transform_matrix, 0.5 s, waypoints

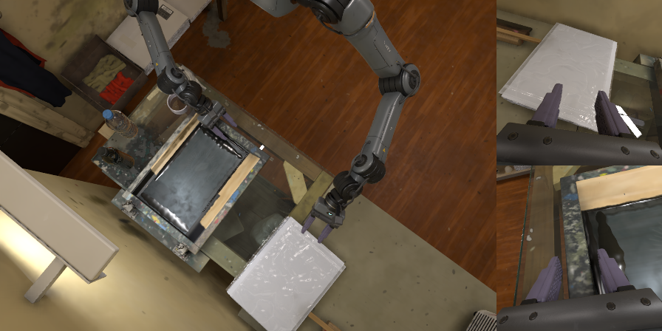R 387 142 788, 0 74 -67, 100 0 0, 55. L 517 606 911, 81 10 -57, 12 -99 0, 50. Base. Camera 603 404 1967, -13 -10 -99, -61 80 0
right matrix: 0.002 1.000 0.001 0.387 0.667 -0.002 0.745 0.142 0.745 0.000 -0.667 0.788; gripper: 0.055
left matrix: 0.570 0.121 0.813 0.517 0.066 -0.993 0.102 0.606 0.819 -0.004 -0.573 0.911; gripper: 0.050
base: 0.000 0.000 0.000

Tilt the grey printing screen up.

right matrix: 0.002 1.000 0.002 0.387 0.668 -0.003 0.744 0.142 0.744 0.000 -0.668 0.788; gripper: 0.015
left matrix: 0.569 0.121 0.813 0.517 0.066 -0.993 0.102 0.607 0.819 -0.004 -0.573 0.911
